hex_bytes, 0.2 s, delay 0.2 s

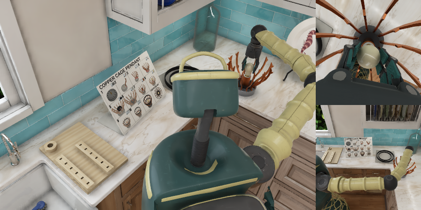R 562 975 1441, 0 100 -1, 89 0 -45, 52. Base. Camera 1143, 1 66 75, 100 -1 0

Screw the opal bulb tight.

7F78068037F8817CE1911800800800
